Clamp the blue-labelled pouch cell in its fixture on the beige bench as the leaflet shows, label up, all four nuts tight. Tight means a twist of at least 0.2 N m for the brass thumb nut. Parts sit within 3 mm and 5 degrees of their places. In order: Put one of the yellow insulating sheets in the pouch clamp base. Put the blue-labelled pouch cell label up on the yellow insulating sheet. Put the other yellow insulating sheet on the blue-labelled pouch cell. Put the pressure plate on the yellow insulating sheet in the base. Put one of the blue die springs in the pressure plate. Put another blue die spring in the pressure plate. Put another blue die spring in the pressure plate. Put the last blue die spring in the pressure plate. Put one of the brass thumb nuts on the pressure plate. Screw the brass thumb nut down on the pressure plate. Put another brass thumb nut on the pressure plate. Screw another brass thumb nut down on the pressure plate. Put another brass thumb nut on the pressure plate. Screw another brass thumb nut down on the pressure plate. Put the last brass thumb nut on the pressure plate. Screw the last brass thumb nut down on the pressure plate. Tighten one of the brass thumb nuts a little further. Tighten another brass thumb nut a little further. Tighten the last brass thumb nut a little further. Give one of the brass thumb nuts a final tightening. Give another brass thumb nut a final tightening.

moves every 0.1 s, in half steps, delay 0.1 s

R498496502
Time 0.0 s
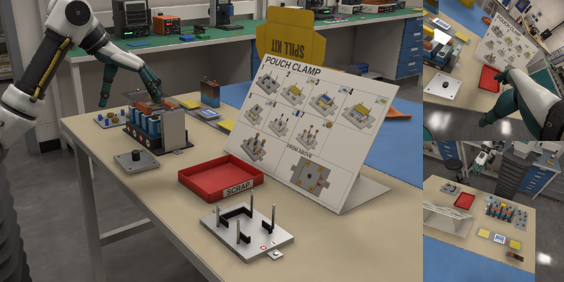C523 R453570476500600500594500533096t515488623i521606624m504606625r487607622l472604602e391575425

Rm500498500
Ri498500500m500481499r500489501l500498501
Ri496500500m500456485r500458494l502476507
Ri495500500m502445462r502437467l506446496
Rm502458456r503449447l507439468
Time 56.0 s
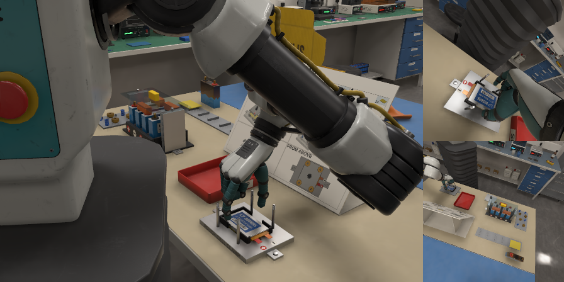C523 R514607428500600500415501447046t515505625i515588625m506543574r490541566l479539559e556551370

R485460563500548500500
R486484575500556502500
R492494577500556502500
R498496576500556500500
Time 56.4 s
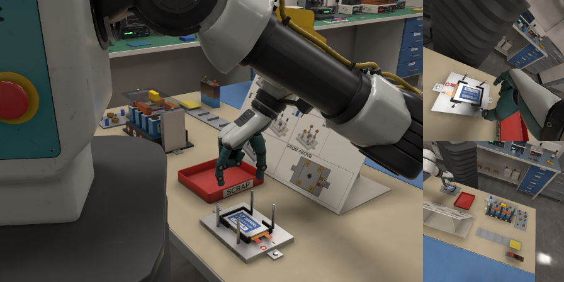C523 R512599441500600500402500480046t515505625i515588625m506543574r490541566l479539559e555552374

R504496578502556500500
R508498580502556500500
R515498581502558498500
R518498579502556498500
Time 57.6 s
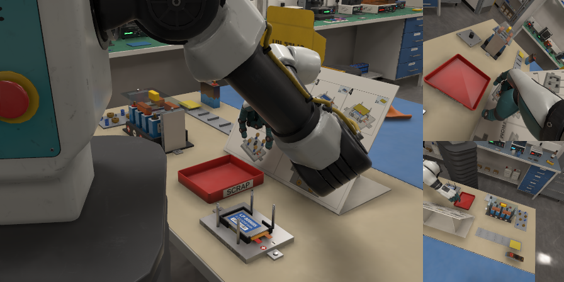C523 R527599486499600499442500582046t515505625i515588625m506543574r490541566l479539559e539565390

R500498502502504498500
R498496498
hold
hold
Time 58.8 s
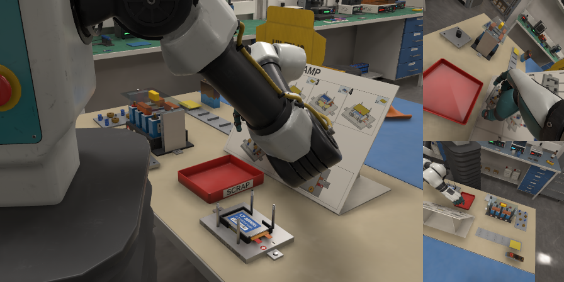C523 R521599497500600500447500585046t515505625i515588625m506543574r490541566l479539559e528566402

B538526491
B541528491
B544530490
B547531490
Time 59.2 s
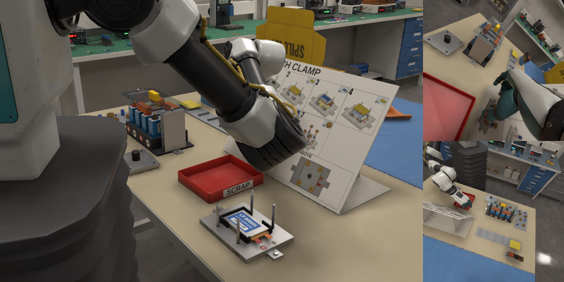C523 R512599512500600500449500586046t515505625i515588625m506543574r490541566l479539559e516566417

B549533489
B551534489
B552535489
B553536488
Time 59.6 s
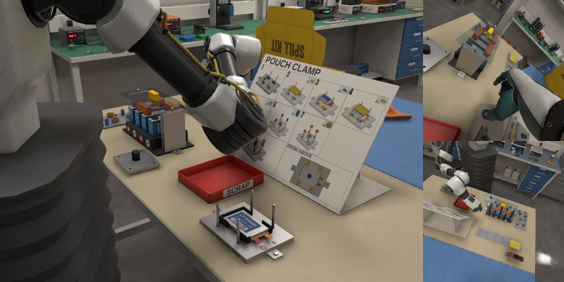C523 R501599530500600500452500588046t515505625i515588625m506543574r490541566l479539559e502566436

B552535488
B551534489
B551535489
B549534489
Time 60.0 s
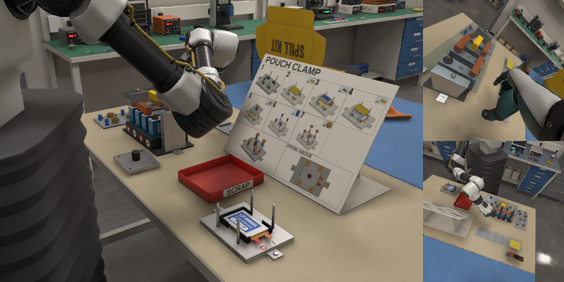C523 R490599550500600500455500589046t515505625i515588625m506543574r490541566l479539559e488565455

B548532489
B546530490
B543529491
B540527491
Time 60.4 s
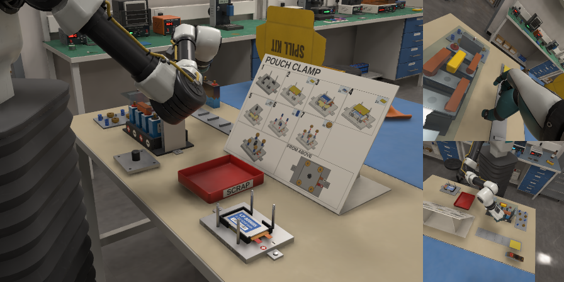C523 R481599569500600500458500591046t515505625i515588625m506543574r490541566l479539559e476565473

B537525492
B533522493
B529520494
B524517494
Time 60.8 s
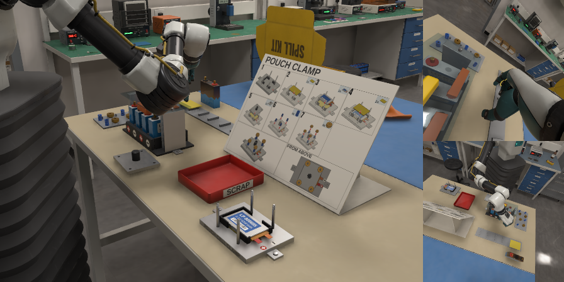C523 R475599581500600500460500592046t515505625i515588625m506543574r490541566l479539559e470565484

B520514495
B515510497
B510507498
B506504499
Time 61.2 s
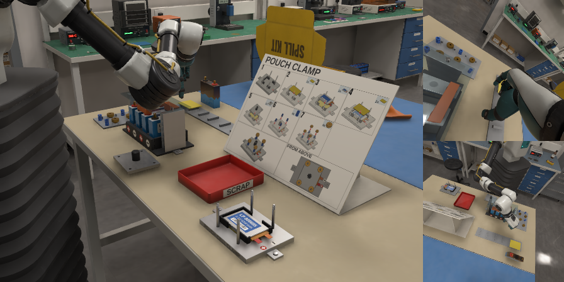C523 R471599590500600500461500592046t515505625i515588625m506543574r490541566l479539559e464565493

hold
hold
hold
R499498514500510500500
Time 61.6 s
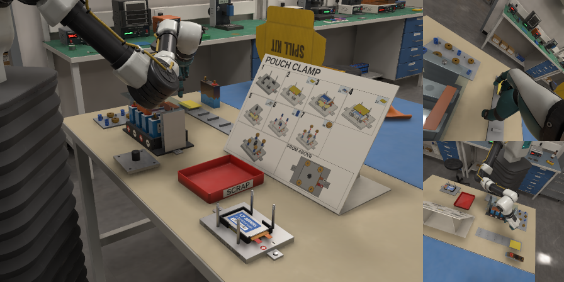C523 R471599591500600500461500592046t515505625i515588625m506543574r490541566l479539559e464565493

R501500534500524500500
R506502552500538500500
R511506563500548498500
R513506565500554498500
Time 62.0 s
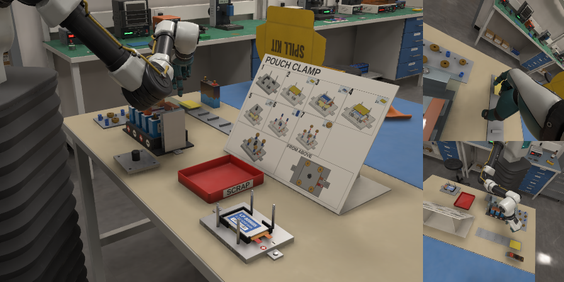C523 R473600599500600500481500598046t515505625i515588625m506543574r490541566l479539559e455570503

R515506563500556498500
R515504557502556498500
R516504551502558498500
R516504545500558498500
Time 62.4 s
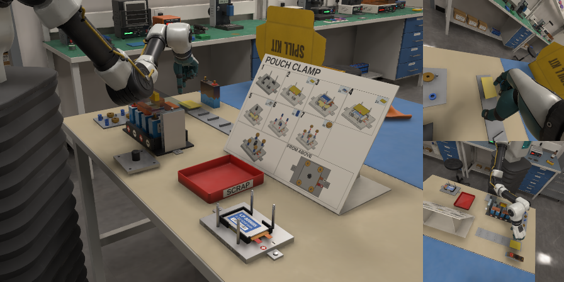C523 R476602612499600500522501598046t515505625i515588625m506543574r490541566l479539559e443571518

R515506541500556498500
R511506535502556498500
R510508529502556498500
R508512523502554498500
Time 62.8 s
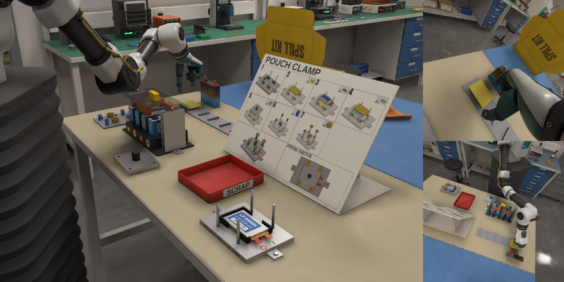C523 R479604621499600500560501580046t515505625i515588625m506543574r490541566l479539559e434567529

R506518520500552498500
R501522514500538498500
R500522506500524498500
R500514500
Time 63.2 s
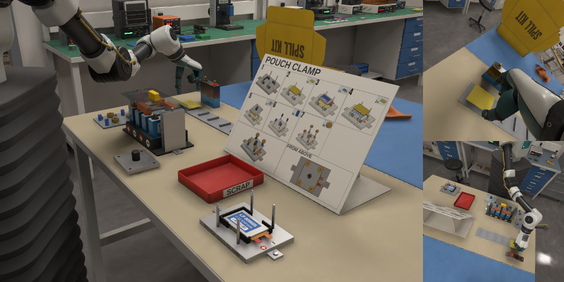C523 R481609625499600500582501557046t515505625i515588625m506543574r490541566l479539559e430562536

hold
hold
hold
hold
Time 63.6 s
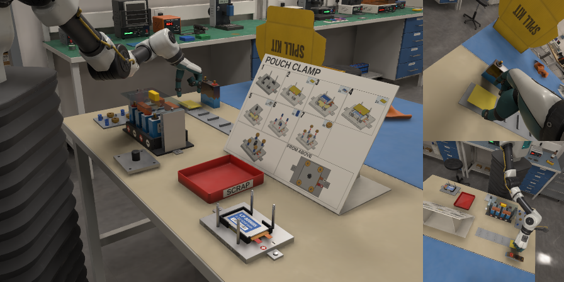C523 R481610625500600500584500555046t515505625i515588625m506543574r490541566l479539559e429562537

hold
hold
R498494496
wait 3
R500514498500502500500
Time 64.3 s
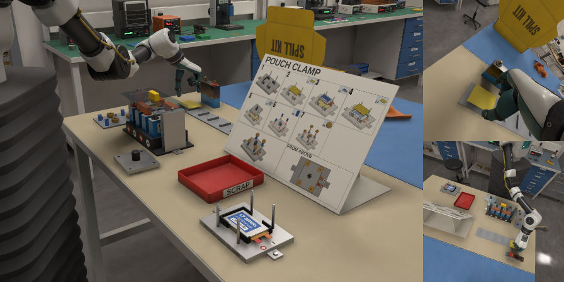C523 R481610625500600500584500555046t515505625i515588625m506543574r490541566l479539559e429562536

R502530500
R500536500
R500534500502500498500
R498530498
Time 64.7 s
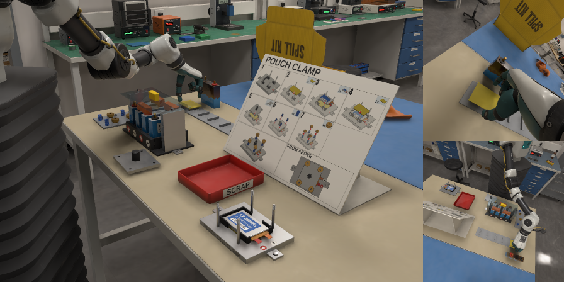C523 R481616625500600500584501554046t515505625i515588625m506543574r490541566l479539559e429562537

R498522496
R498510498
R498502498
hold
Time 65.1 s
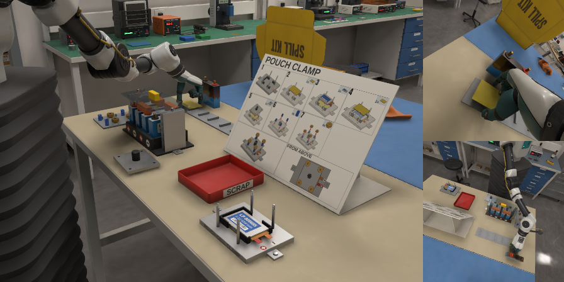C523 R482622625500600500584500554046t515505625i515588625m506543574r490541566l479539559e429561538

hold
Rt500504500i500493501
hold
hold
Rt500504500i500496500
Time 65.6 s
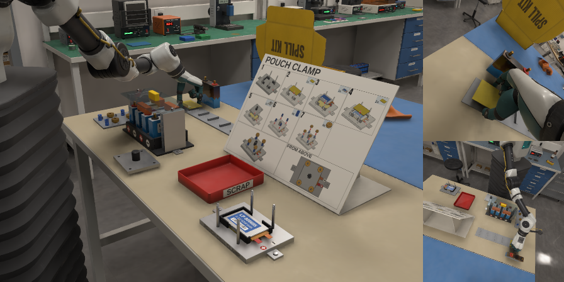C523 R481622625500600500584500554039t515508625i515582626m506543574r490541566l479539559e429561538

Ri500496500
Rt500504500i500495500
Rt500499500i500499500
Rt500504500i500496499m500500499r500500499l500501499
R498484498m500500497r500500497l501501498
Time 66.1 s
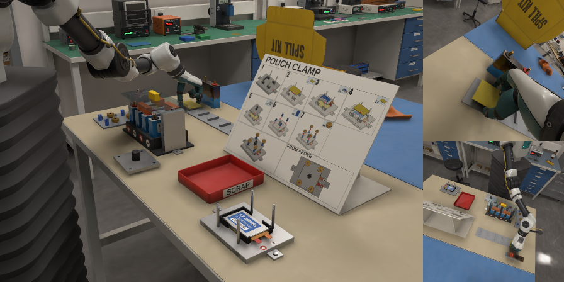C523 R481622625500600500584500554036t515510625i515579626m506543574r490541566l478539559e429561538

R498466498t500506499i500495499l501500497
R499444490500498500500t500505500m500500497r500500497l500500498
R502426476500492500500m500500497r500500497l500500498
R505424457500486500500
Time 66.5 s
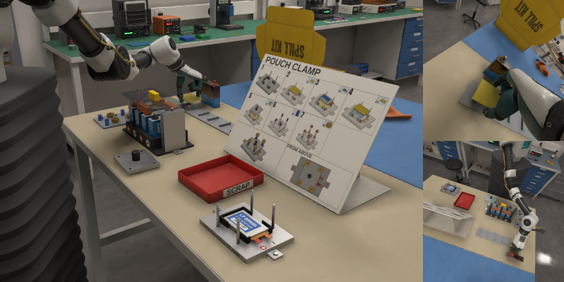C523 R482612623500600501583499556034t515511624i515578625m506543570r490541562l479539556e430564534

R507434443500480500500
R509446435498478500500
R509450433498476500500
R506450431498476500500
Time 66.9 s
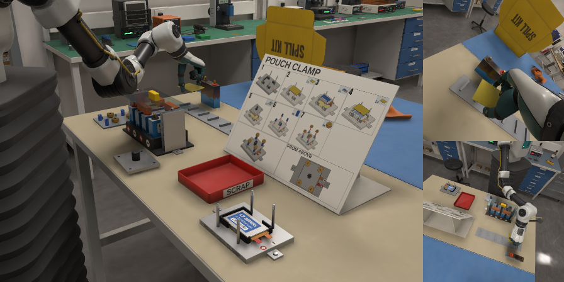C523 R484600610501600500573499568034t515511625i515578625m506543569r490541561l479539555e437572520

R504450431500476502500
R504450431500476502500
R507452433498478500500
R503458442498480500500
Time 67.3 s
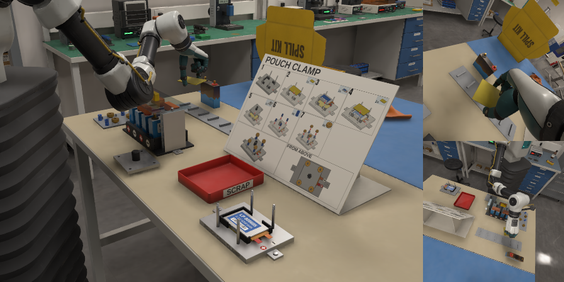C523 R485590596501600501560499580034t515511625i515578625m506543569r490541561l479539555e450572504

R502466454500484502500
R500478472500490502500
R499488488
hold
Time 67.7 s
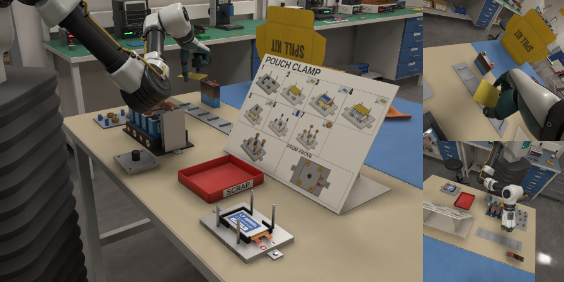C523 R485585589500600501554499584034t515511625i515578625m506543569r490541561l479539555e460569495

hold
hold
hold
B501501497
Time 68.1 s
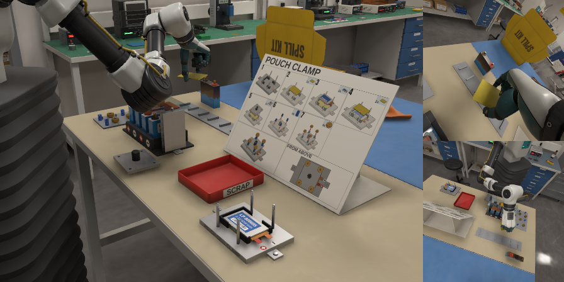C523 R485585589500600500554500584034t515511625i515578625m506543569r490541561l479539555e460569495

B502503490
B502506480
B504509469
B505512459
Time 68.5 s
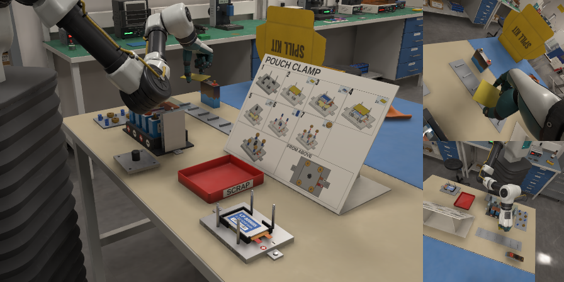C523 R489586583500600500558500581034t515511625i515578625m506543569r490541561l479539555e458569491

B507515450
B508517443
B509519435
B509520430
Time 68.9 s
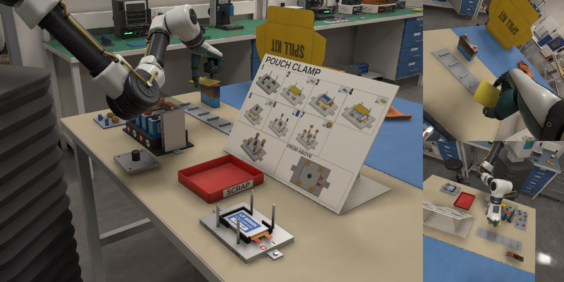C523 R498585565500600501572500570034t515511625i515578625m506543569r490541561l479539555e451569479

B510521426
B511522423
B511523422
B511523422
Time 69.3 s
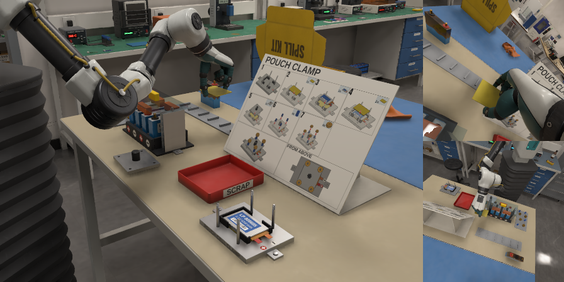C523 R504585538500600501586500552034t515511625i515578625m506543569r490541561l479539555e439569465

B511522422
B510521427
B509520432
B509518438
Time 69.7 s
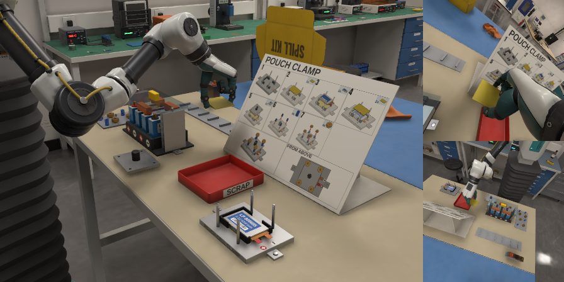C523 R505585511500600501595500531034t515511625i515578625m506543569r490541561l479539555e425568454

B508515445
R500498502498500500500 B506513453
B505511462
B504508473
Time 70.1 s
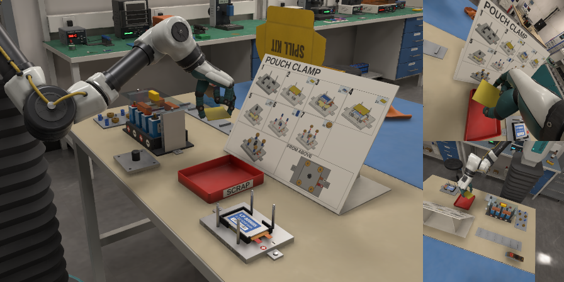C523 R502586494500600500599500517034t515511625i515578625m506543569r490541561l479539555e415569450

B502505483
hold
hold
R500498496 B500500500
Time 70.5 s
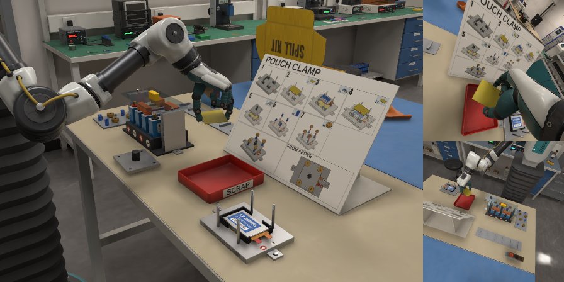C523 R501586490500600500599500514034t515511625i515578625m506543569r490541561l479539555e413569449

R504502480500496500500
R508506455500490500500
R518512422500482500500
R524518398500478500500
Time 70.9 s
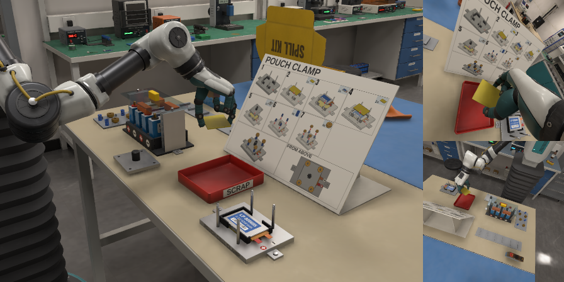C523 R503588481500600499598500521034t515511625i515578625m506543569r490541561l479539555e413560435

R527522383500476500500
R527522381502476500500
R527520383502476498500
R527518383500476498500
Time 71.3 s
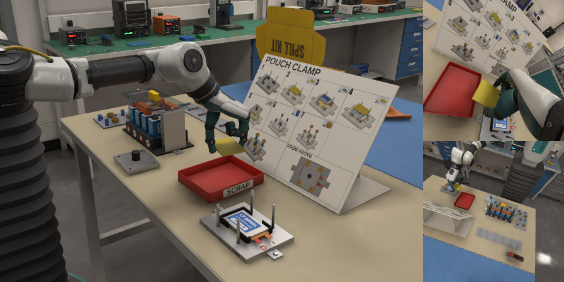C523 R509594455499600500592500538034t515511625i515578625m506543569r490541561l479539555e413534415

R527518383500476498500
R523520388500478500500
R517538410500482500500
R507562439500486500500
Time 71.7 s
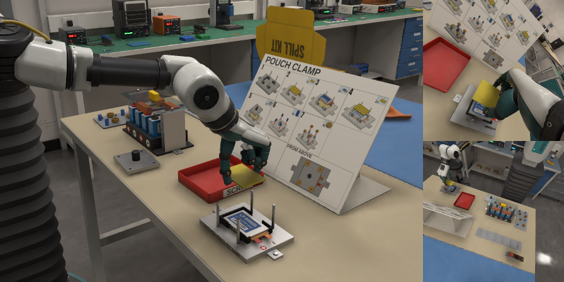C523 R515600431500600500585500552034t515511625i515578625m506543569r490541561l479539555e416534417

R500568472500490500500
R498554494
R496528504
R496506504
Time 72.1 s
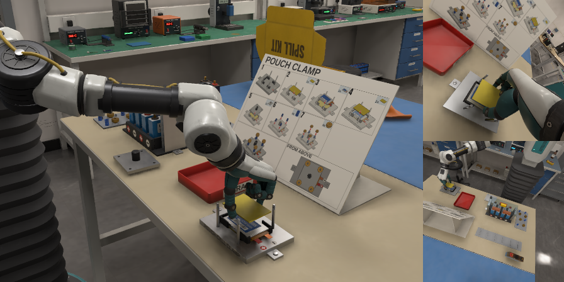C523 R515612428500600501583500556034t515511625i515578625m506543569r490541561l479539555e420543425

hold
hold
hold
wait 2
R494494502
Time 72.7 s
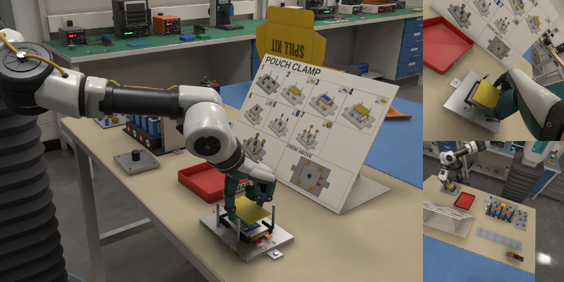C523 R515612428500600500583500556034t515511625i515578625m506543569r490541561l479539555e420543426

hold
hold
hold
hold
R496498504500504500500
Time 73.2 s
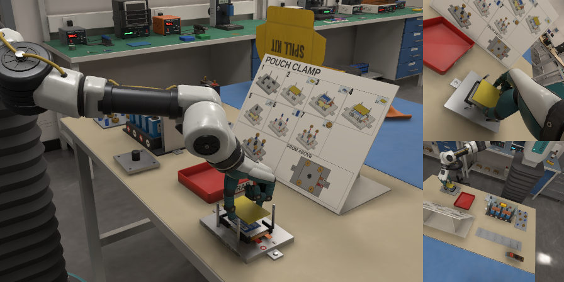C523 R515612428500600500583500556034t515511625i515578625m506543569r490541561l479539555e419543425

R496502504
R496504504
R496506504
R496506502
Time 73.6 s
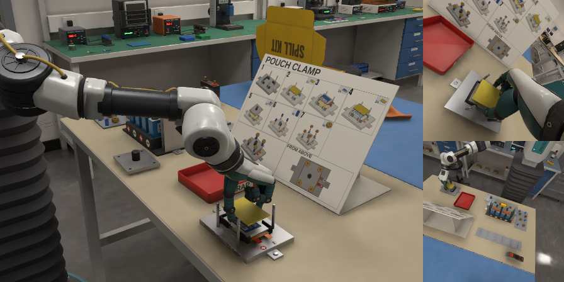C523 R515613428500600500584500554034t515511625i515578625m506543569r490541561l479539555e419544426

R496506502
R496506502
R498506502
R498506502
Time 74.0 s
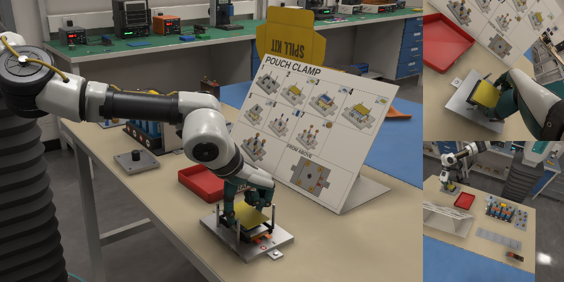C523 R515615428500600500584500554034t515511625i515578625m506543569r490541561l479539555e420545427

R496506502
R496506502
R496506502
R496506502
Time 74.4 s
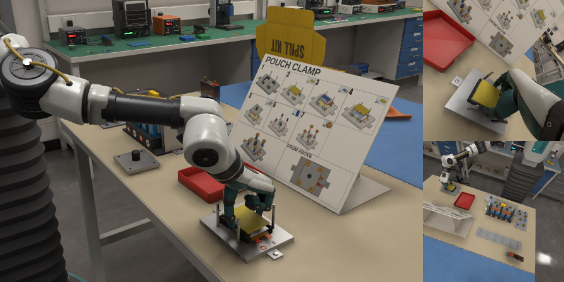C523 R515618428500600500584500554034t515511625i515578625m506543569r490541561l479539555e421546429

R496504502
R496502502
R496496502
hold
